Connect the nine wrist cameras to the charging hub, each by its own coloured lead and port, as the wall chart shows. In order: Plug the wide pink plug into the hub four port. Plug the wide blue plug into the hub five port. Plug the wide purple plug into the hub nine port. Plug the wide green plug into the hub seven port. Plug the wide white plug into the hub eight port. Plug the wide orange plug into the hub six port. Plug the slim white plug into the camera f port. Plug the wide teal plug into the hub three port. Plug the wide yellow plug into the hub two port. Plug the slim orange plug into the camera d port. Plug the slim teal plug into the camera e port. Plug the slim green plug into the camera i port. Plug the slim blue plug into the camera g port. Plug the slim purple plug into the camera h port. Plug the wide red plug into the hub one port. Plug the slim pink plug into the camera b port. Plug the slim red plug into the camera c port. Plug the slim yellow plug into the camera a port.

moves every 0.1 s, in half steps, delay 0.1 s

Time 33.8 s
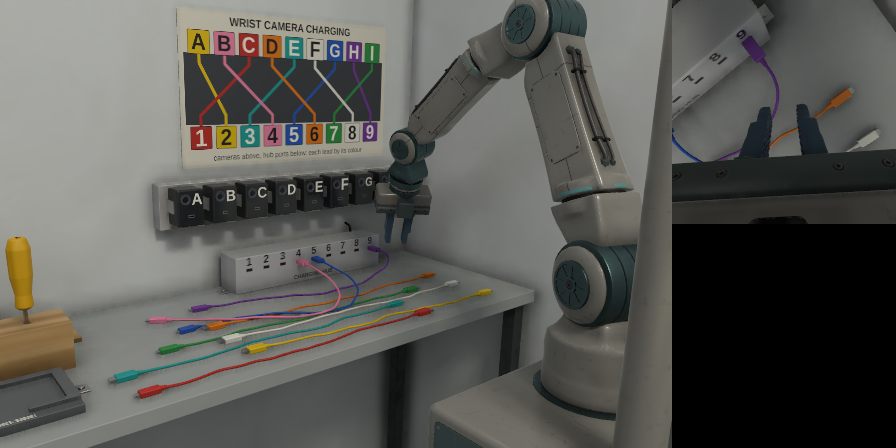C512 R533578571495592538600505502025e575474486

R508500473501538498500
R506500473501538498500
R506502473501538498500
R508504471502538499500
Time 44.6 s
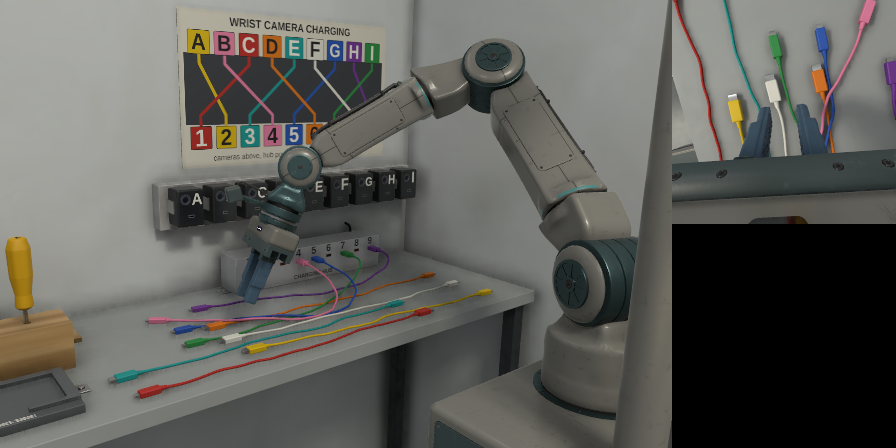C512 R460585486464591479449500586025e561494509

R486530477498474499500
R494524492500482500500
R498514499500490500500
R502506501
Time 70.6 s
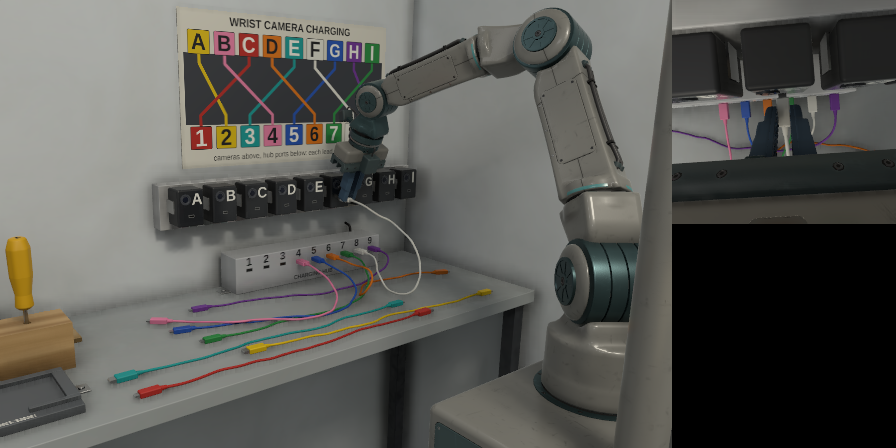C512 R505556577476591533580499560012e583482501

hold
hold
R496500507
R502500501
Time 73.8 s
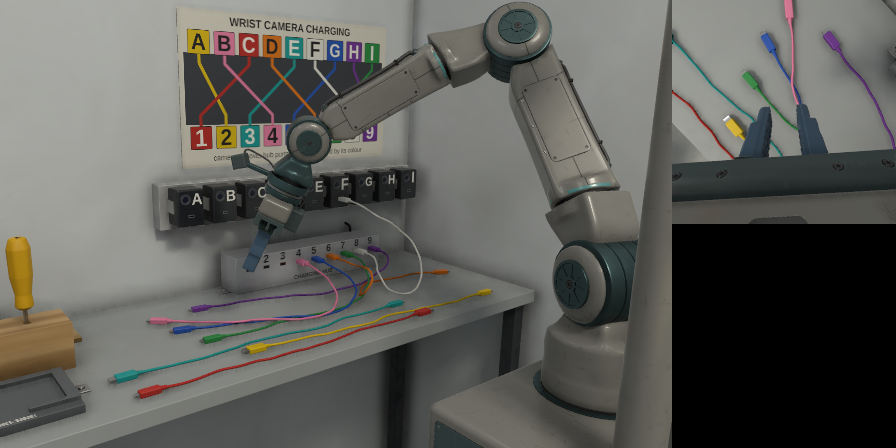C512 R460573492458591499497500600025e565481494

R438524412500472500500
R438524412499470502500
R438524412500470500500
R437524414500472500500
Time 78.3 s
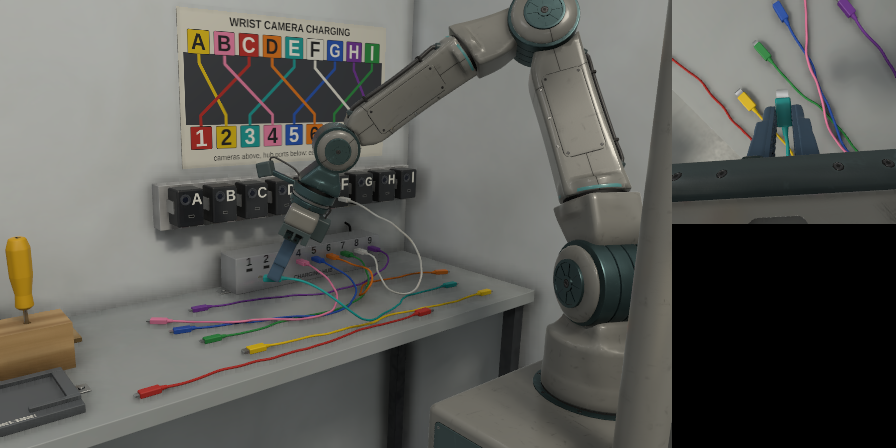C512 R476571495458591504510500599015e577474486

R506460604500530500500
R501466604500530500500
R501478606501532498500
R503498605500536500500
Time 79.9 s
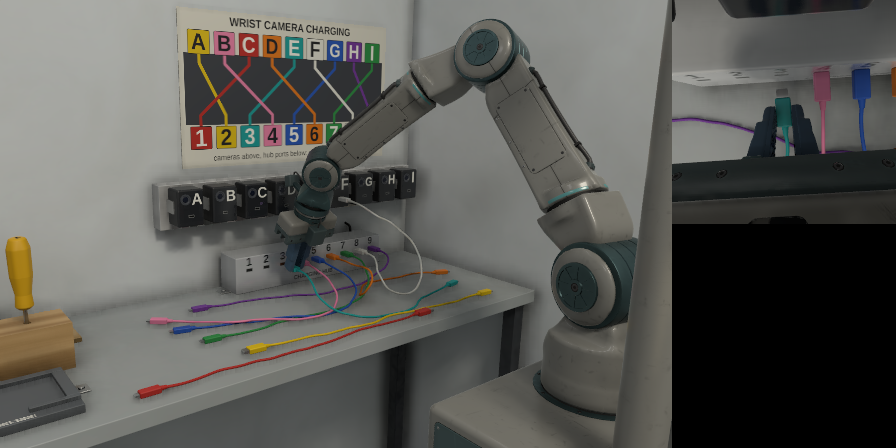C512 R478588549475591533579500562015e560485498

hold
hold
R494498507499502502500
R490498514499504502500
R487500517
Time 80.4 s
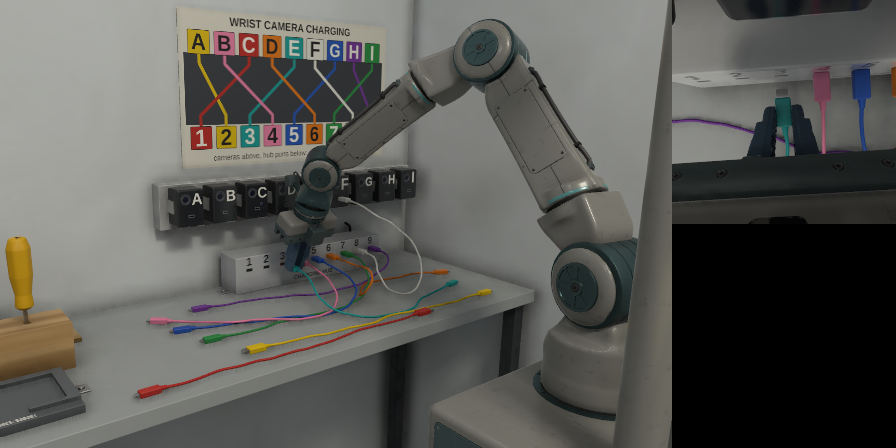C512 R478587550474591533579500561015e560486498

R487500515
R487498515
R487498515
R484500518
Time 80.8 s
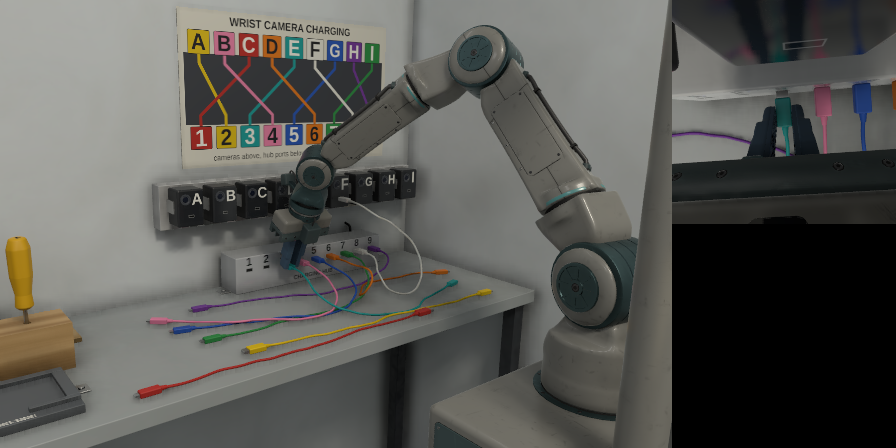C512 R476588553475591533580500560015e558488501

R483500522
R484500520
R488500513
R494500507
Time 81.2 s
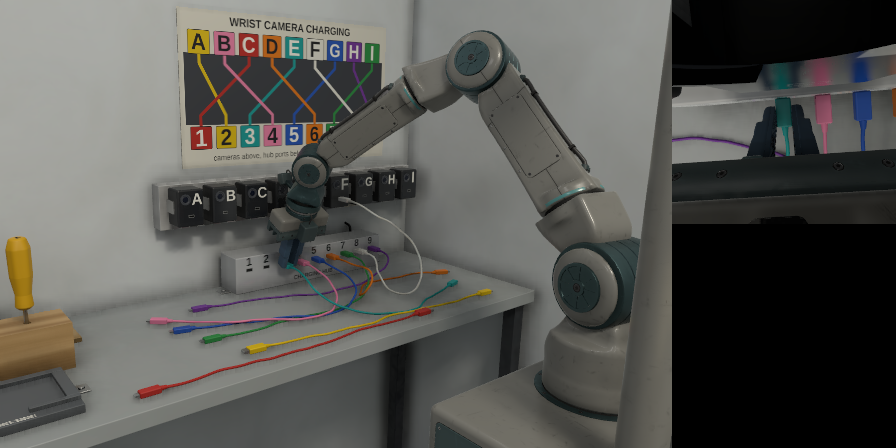C512 R475588554476592532580500560015e557489502

R501500498
hold
R502498499
hold
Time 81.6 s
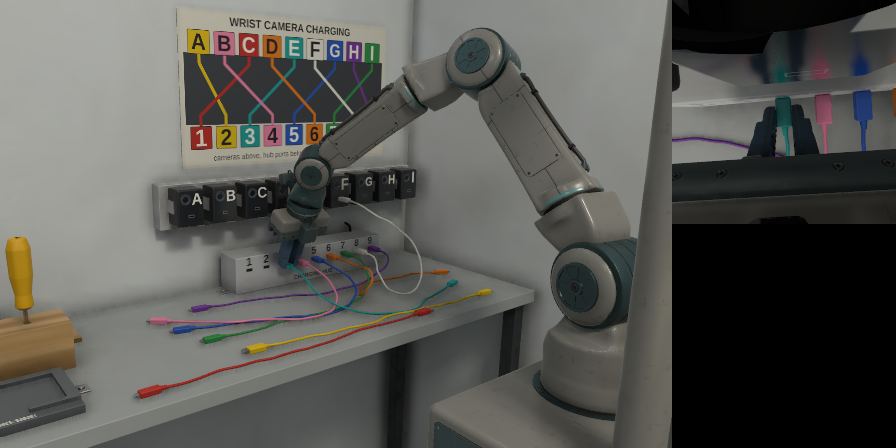C512 R475588554474591533580500560015e558488500

hold
R501498498500500500510
R501498498500500500507
hold
hold
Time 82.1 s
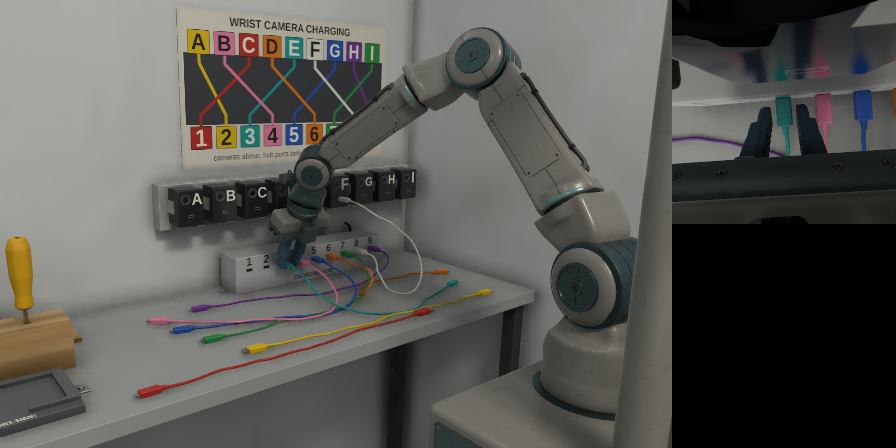C512 R475587554474591533580500560022e558488500

R503494497500496500500
R507482491500490500500
R509472476500480500503
R507472454498470499500
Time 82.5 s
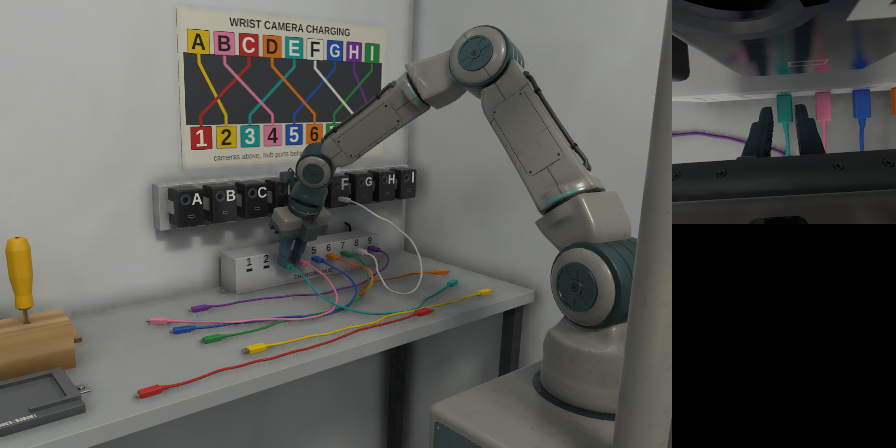C512 R476585552472591532577500564022e562486499

R502476436498464499500
R499484425500462500500e535482493
R493490421500460500500
R493492421500460500500
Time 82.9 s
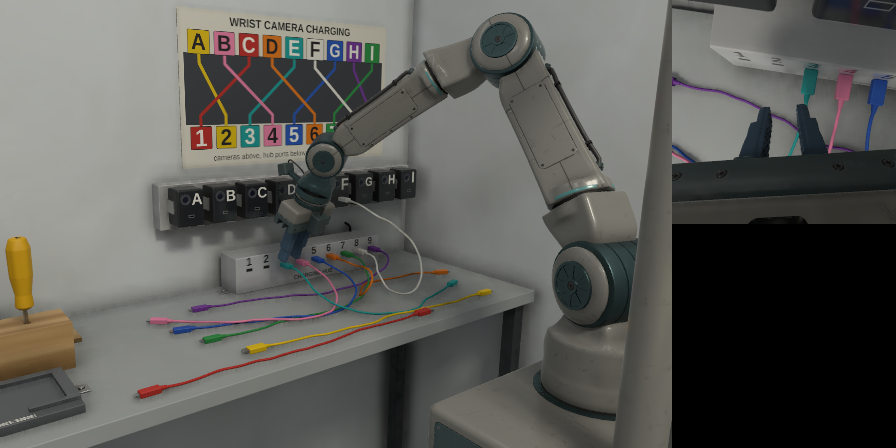C512 R476580538465591524557500582025e569482498

R492492419498460499500
R492494419499460498500
R493498421499460498500
R493500421500460500500
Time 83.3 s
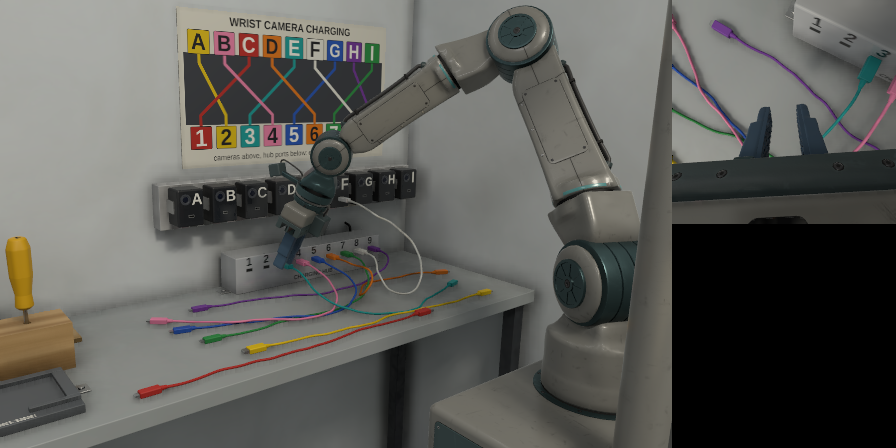C512 R474578522460591513531500595025e573481497

R494500419500460500500
R494502419498460499500
R491504421498460499500e504514524
R493508421500460500500e499518525
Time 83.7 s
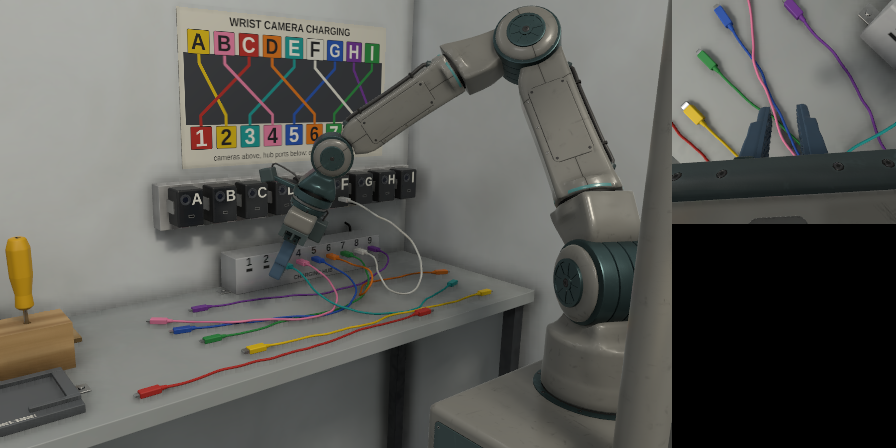C512 R473578505458591501502500600025e574482500

R494512419500460500500
R492516419498460499500
R491518421498460499500
R493522421500460500500
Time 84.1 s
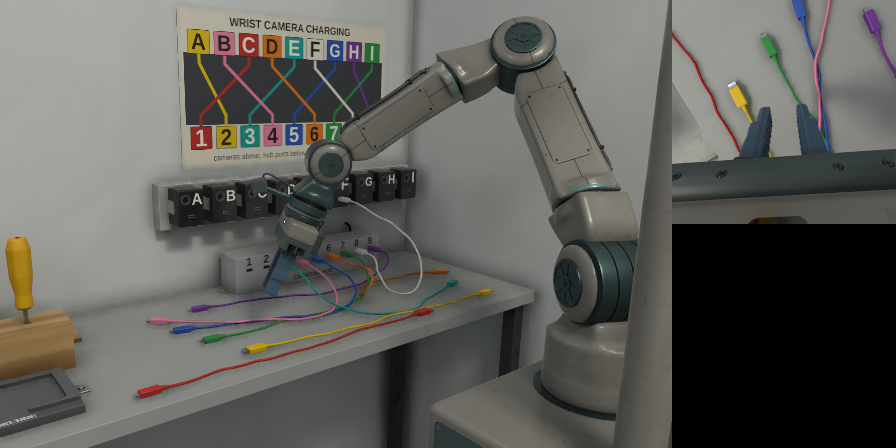C512 R471581488459591488474500596025e571486504

R495526430500462500500
R496532449500464500500
R496532472498470499500
R497526489498480499500
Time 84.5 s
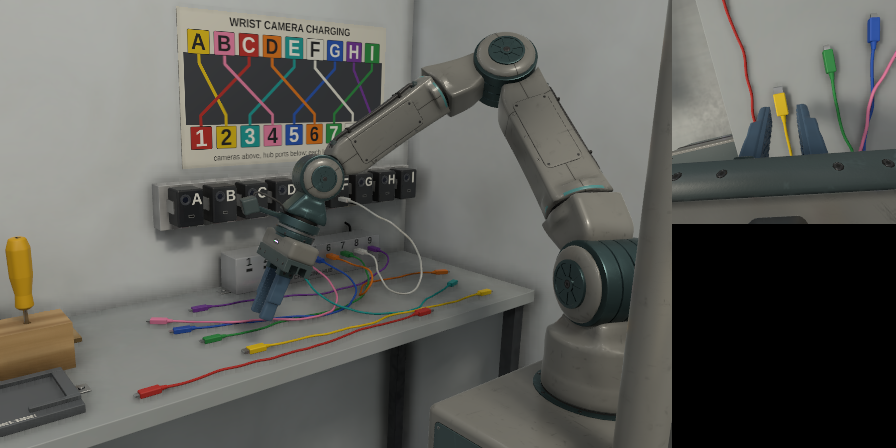C512 R470587475464591478449500586025e566493510

R499516498500490500500
R502506501500496500500
hold
hold
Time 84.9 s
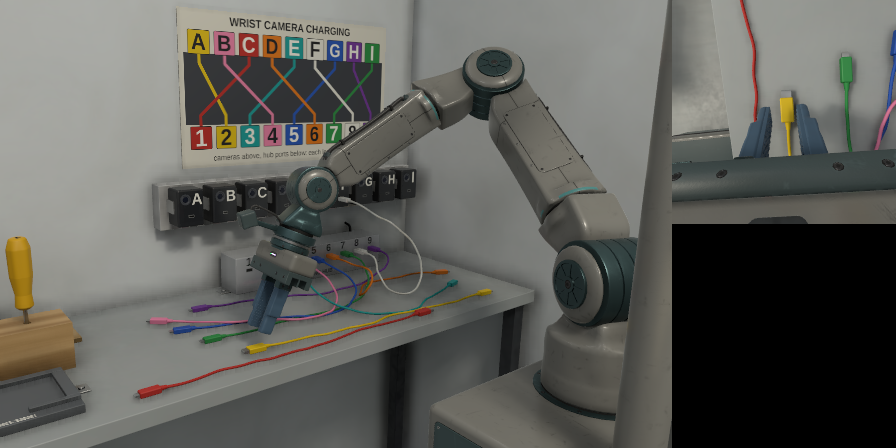C512 R470590474466591475442500582025e565495512

hold
R497512503500500500496
R495526505502502501500
R495530505
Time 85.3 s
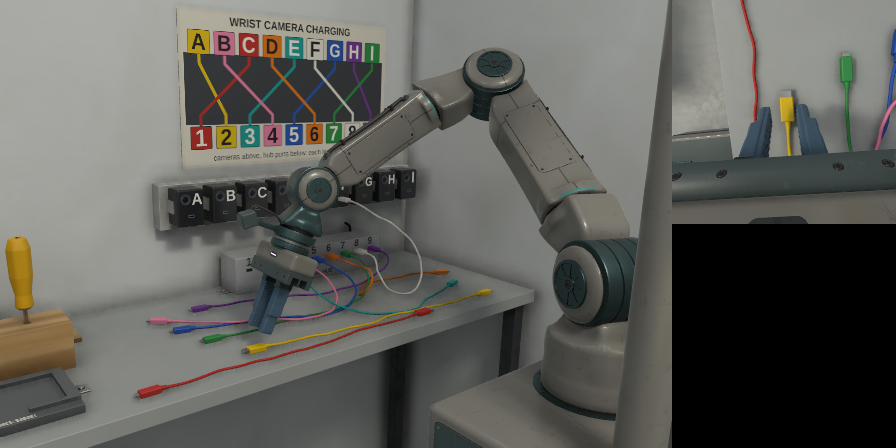C512 R470591475465591475443500582021e563496512

R498524501
R499520502
R500516500
R501510498
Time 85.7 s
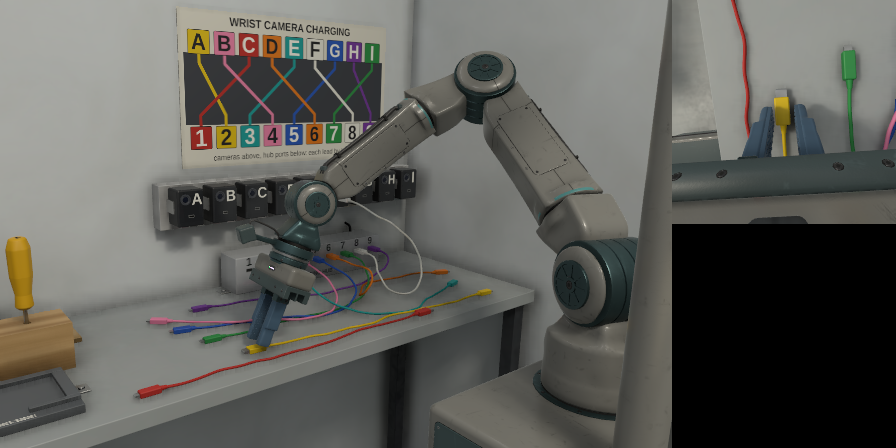C512 R469597475465591476443500582021e561497512

hold
hold
R500498500500500500479
hold
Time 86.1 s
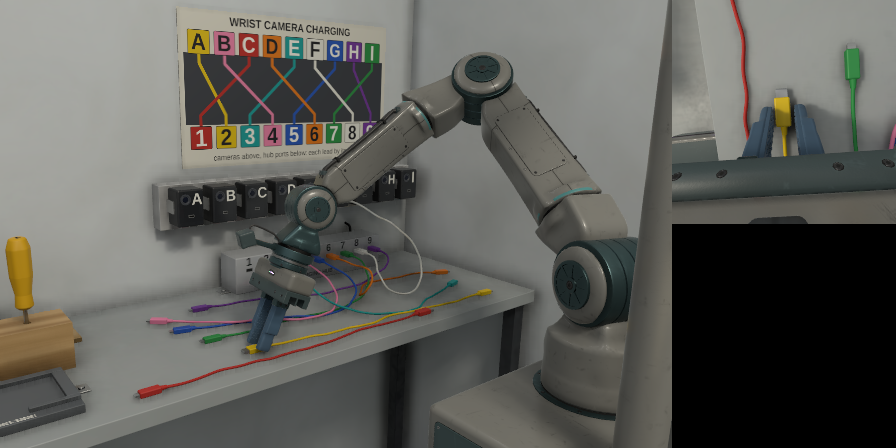C512 R469597475465591476443500582020e560497512

R499500502
hold
R500498500
R501482498500508500500
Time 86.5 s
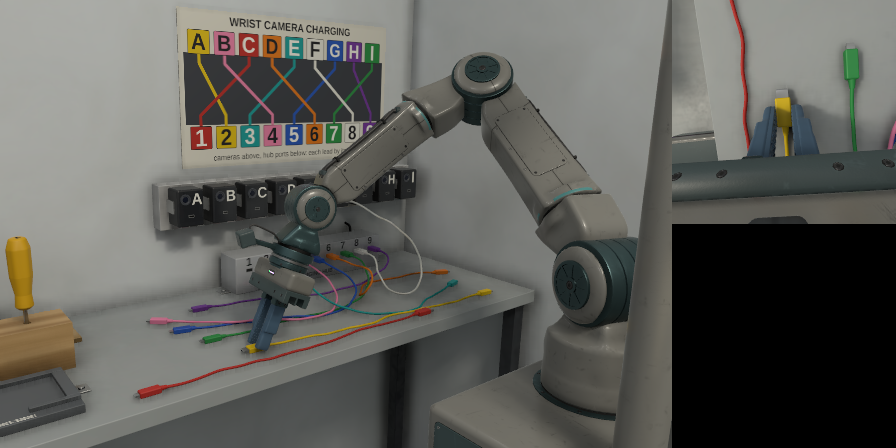C512 R469597475465591476443500582015e560497512

R500466500500516500500
R495458519500526500500
R487460546500534500500e518474480
R479470573500538500500
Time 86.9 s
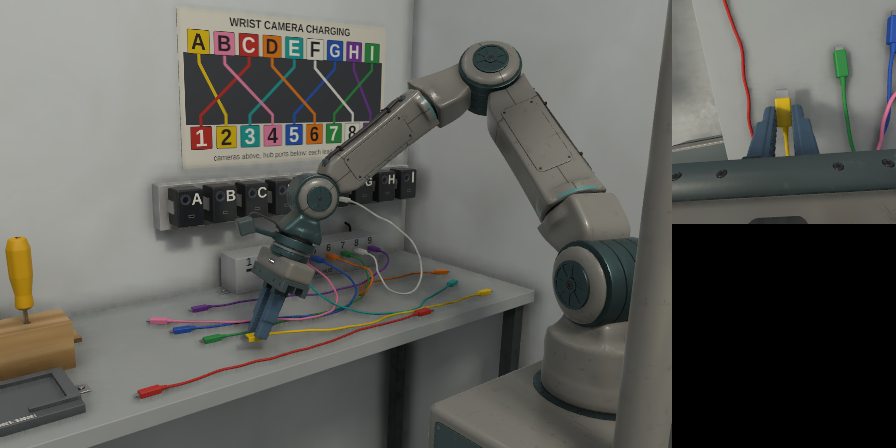C512 R468591478462591481456500590015e564491507

R477478589500538500500
R479482596501538502500
R483480597501540502500
R497474597502540501500
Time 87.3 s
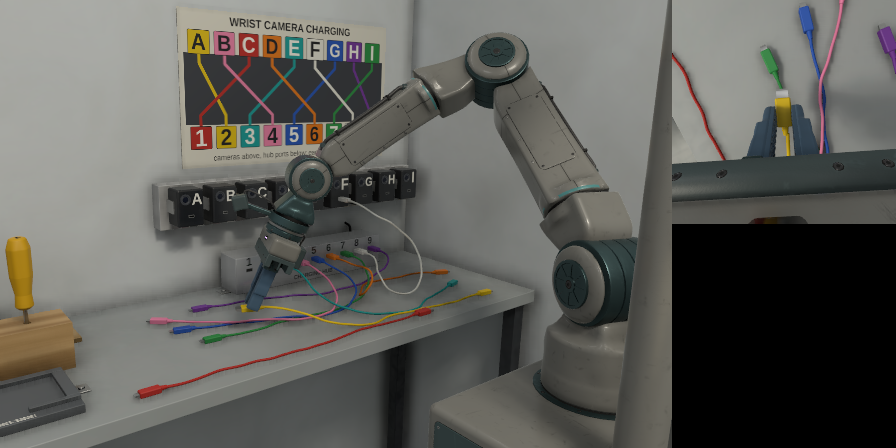C512 R464586496458591492482500598015e565489505

R511468599500540500500
R530464598500538500500
R542464593500538500500
R539474582502538501500
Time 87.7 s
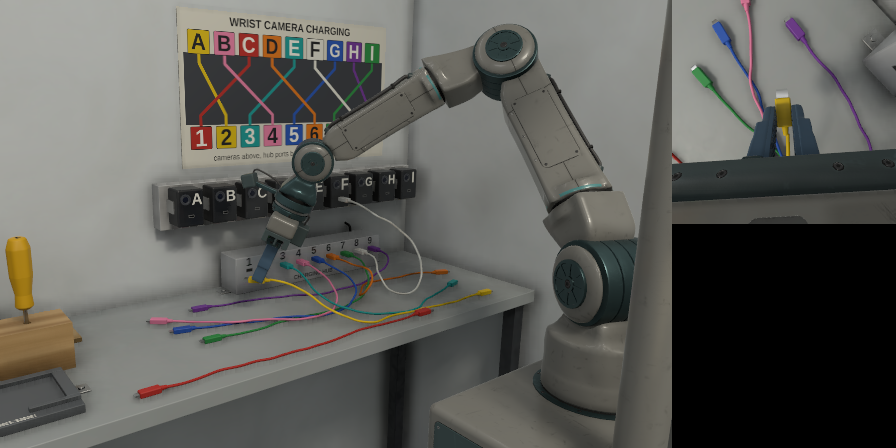C512 R467579517458591504510500599015e571485503

R530488569502540501500e509486482
R516504552501540498500e490492483
R506516543500540500500
R500522535502538501500
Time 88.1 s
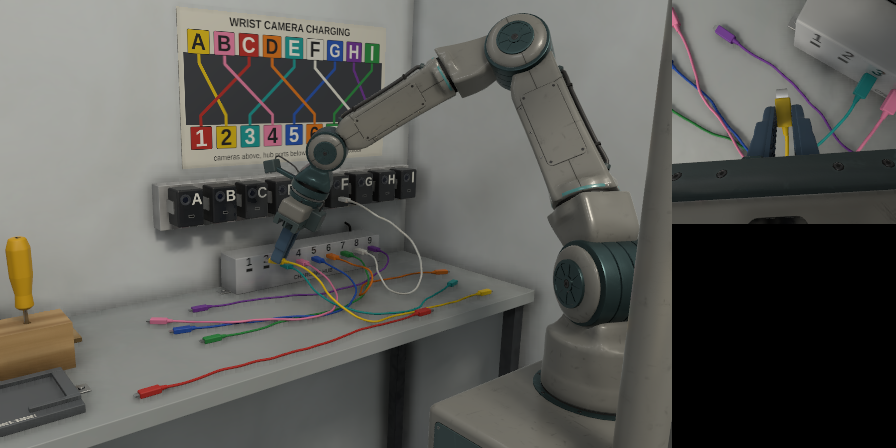C512 R473578530462591516538500592015e570483499

R499524533502538501500
R499526533500540500500
R499526533500540500500
R495522532500536500500
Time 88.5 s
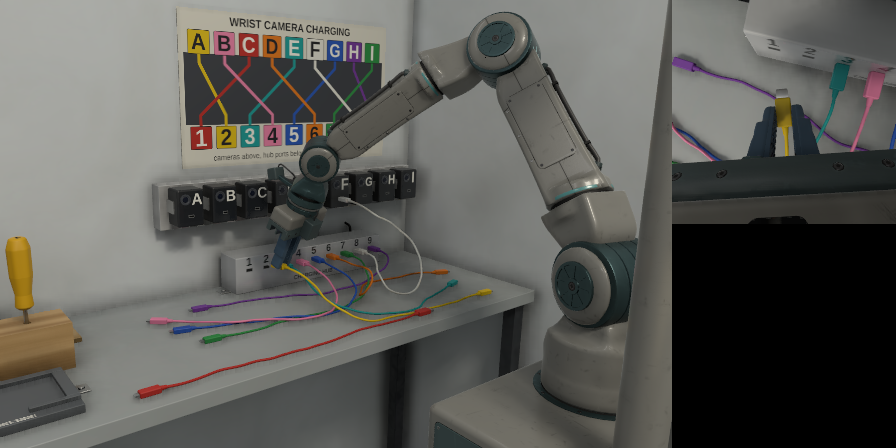C512 R473584537468591526563500578015e561484496

R488516528500530500500
R488510521502522501500
R492506514502514501500
R496502507500508500500
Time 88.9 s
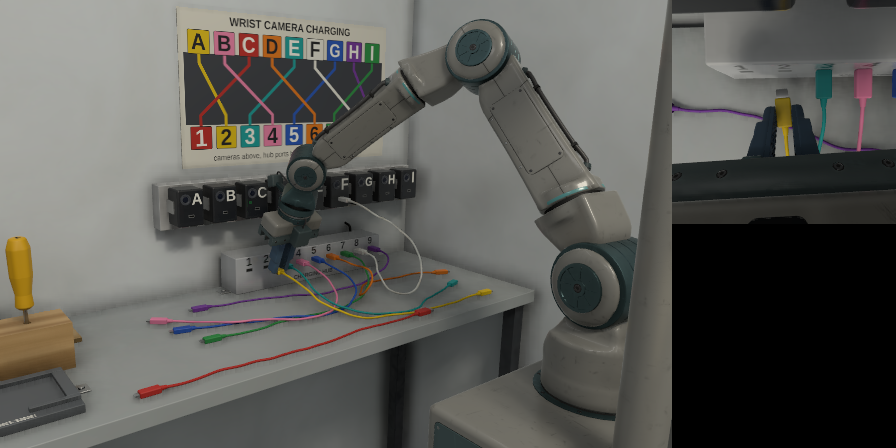C512 R470587543474591532577500564015e555486495

hold
hold
hold
R498500508498502499500
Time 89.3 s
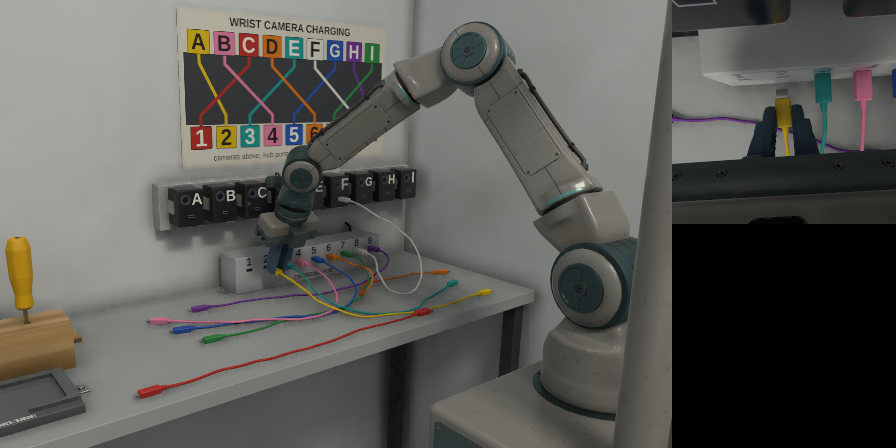C512 R470587543475591533579500562015e554486496

R494500515496506499500
R489500518
R487500515
R488500513
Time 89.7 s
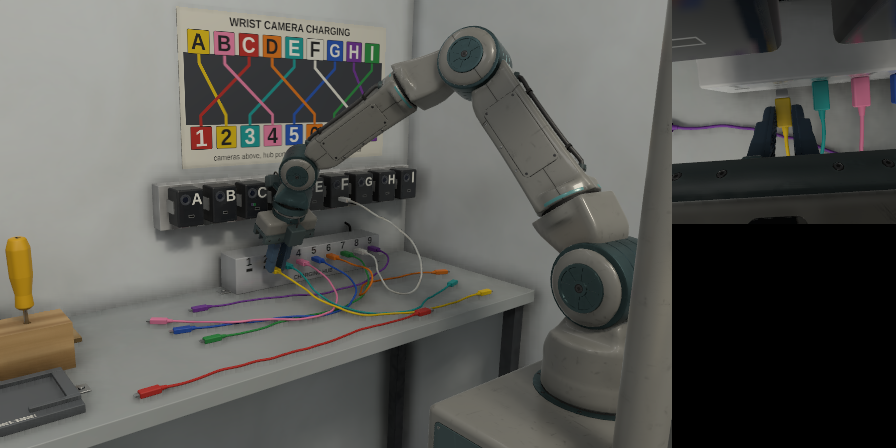C512 R469588546476592532580500560015e553489498

R487500515
R486500519
R483500522501500502500
hold
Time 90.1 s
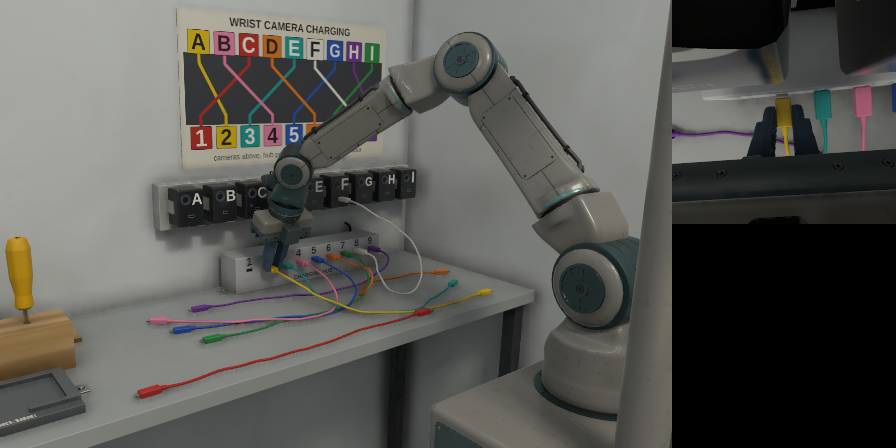C512 R467588548477592531580500560015e552491500

hold
R496500507
R502500499
R503500497
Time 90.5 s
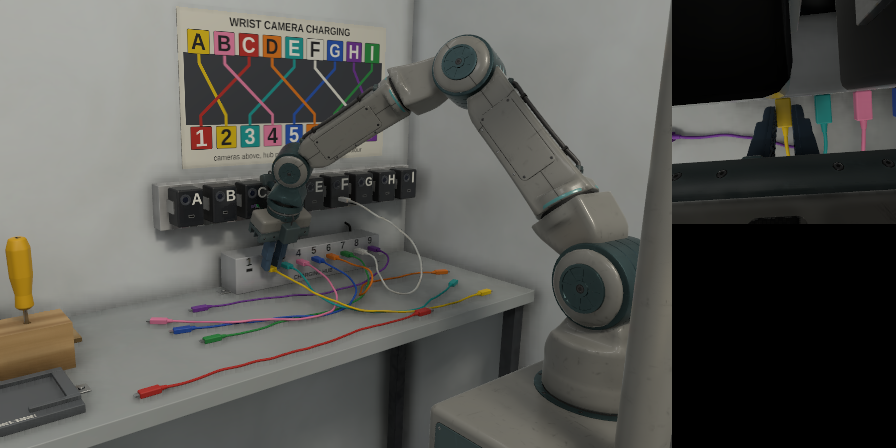C512 R467588548477592530580501560015e552490499

hold
hold
R502498499500500500510
R502498499500500500507
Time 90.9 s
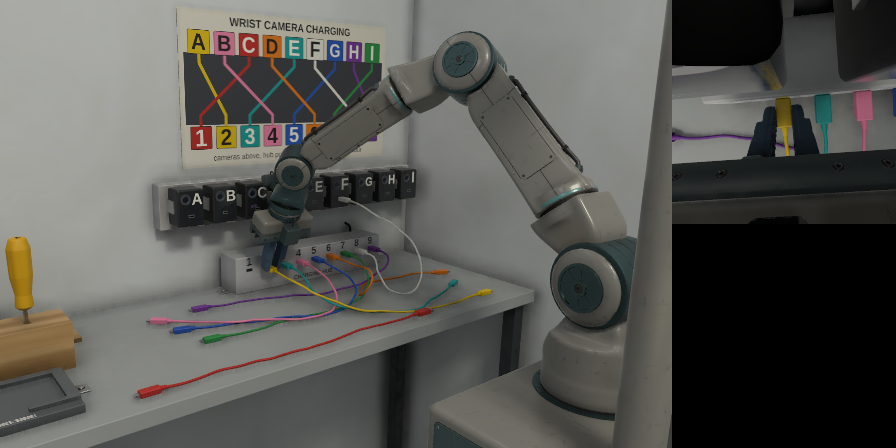C512 R467588548476592532580501560020e552490499

hold
R500502500
R506494493500504500500
R519482483500512500500
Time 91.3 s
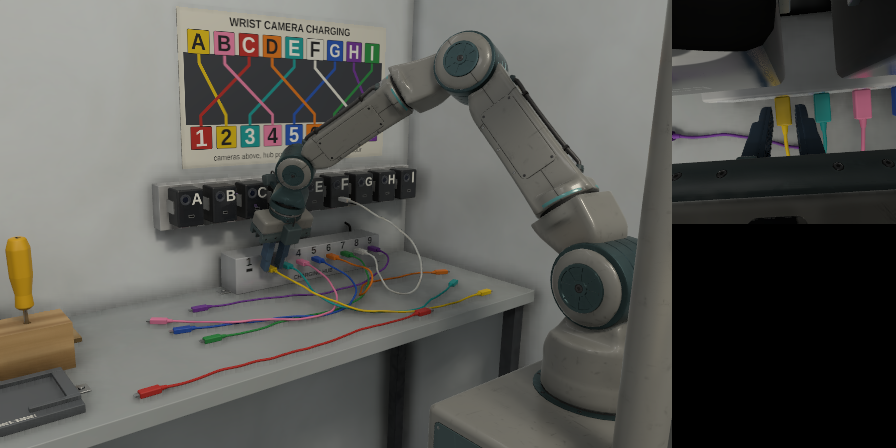C512 R467588548476592532580501560022e553489498

R541474474500520500500
R568474474500530500500
R590478478498536499500e540454453
R604484484498538499500e546458455
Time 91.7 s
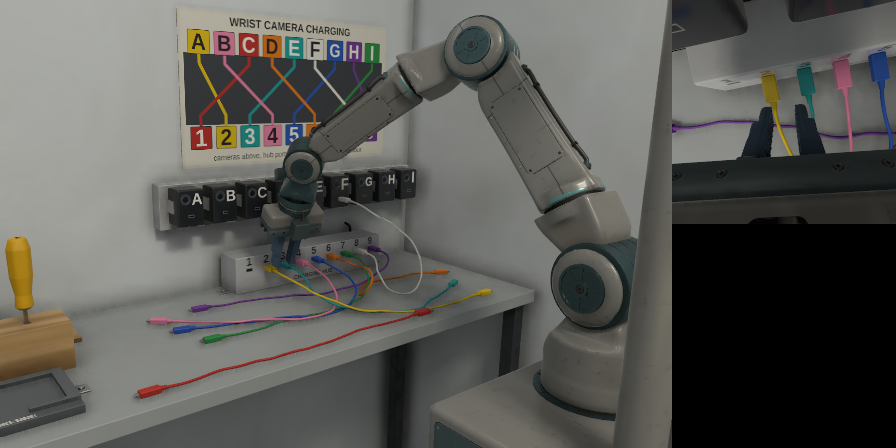C512 R478583543481592535589501545022e559481489

R613492491498538499500e546462455
R614494493498540499500e544466456
R613494497498540499500
R612494503501540498500
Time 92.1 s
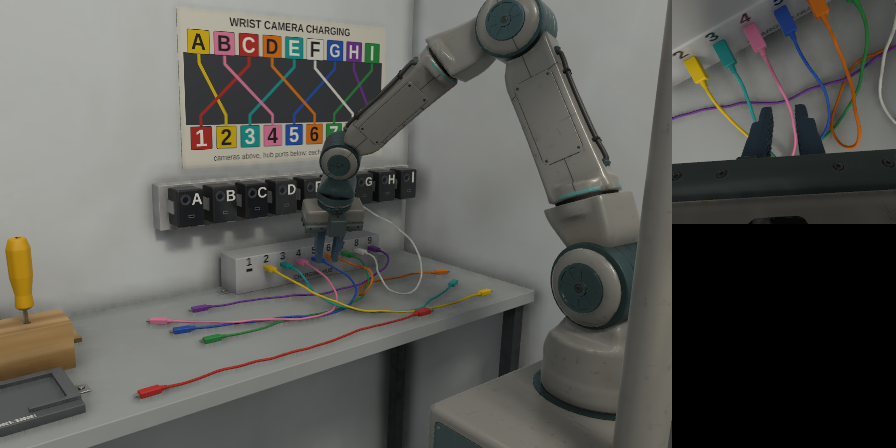C512 R501580540491592538598501519022e568473479

R609494510501538498500
R608494514498538499500
R609496521498540499500
R607498526501540498500
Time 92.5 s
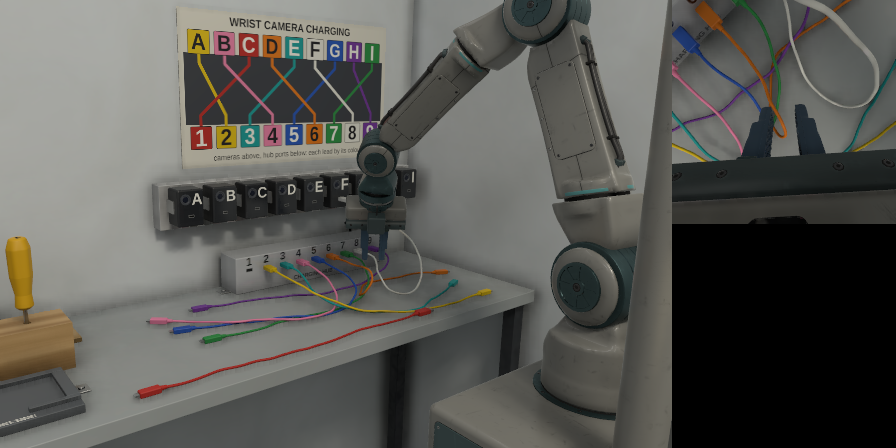C512 R524579543503592538600501490022e575470473

R602498529501538498500
R599498530500538500500
R590498534500540500500
R578500539501540498500
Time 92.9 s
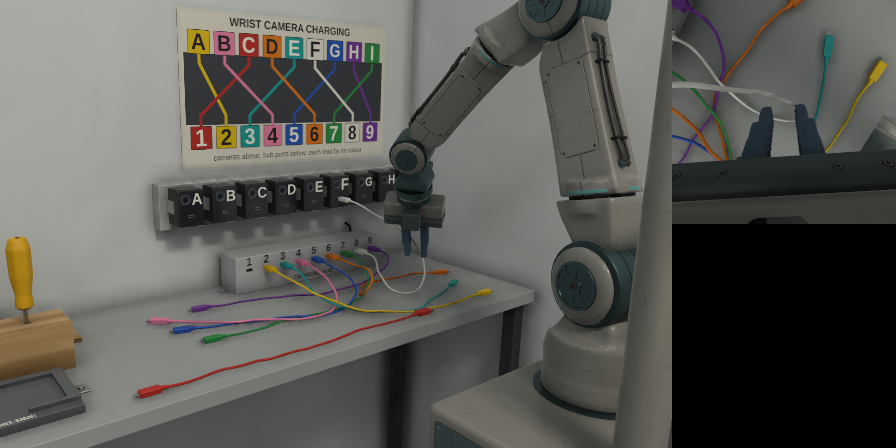C512 R545579549514592536593501463022e579469473

R564502545501538498500
R551504548502538499500
R535506552502538499500
R521508558502538499500
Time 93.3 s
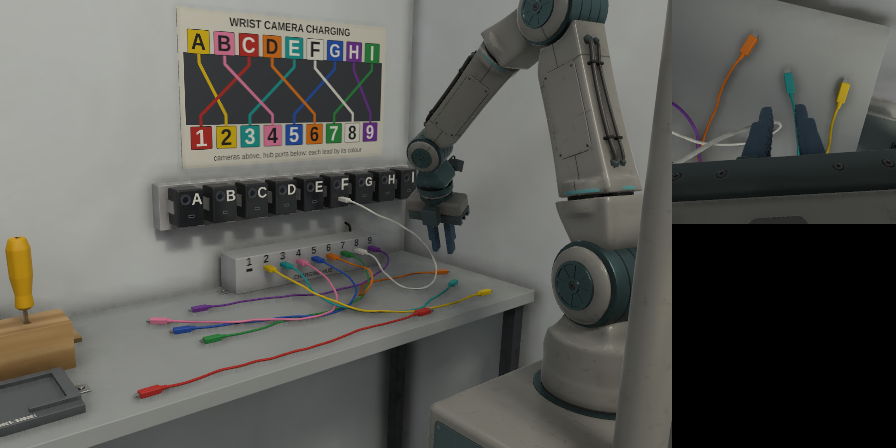C512 R558580559524592531579501438022e577471480

R514510562502540499500e482530563
R507510562502540499500
R505510564501538498500
R503510563501538498500
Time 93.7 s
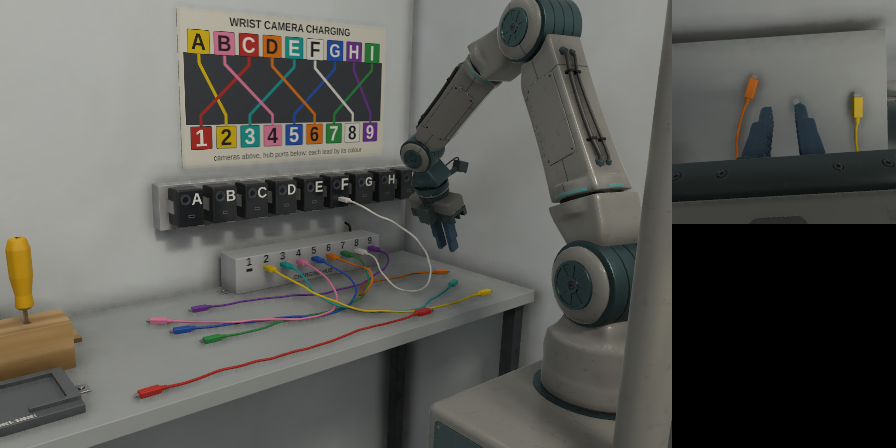C512 R561582571533591524558500418022e573478494

R503518557502536499500
R498530545502530499500
R492534529501524498500
R491530518501516498500
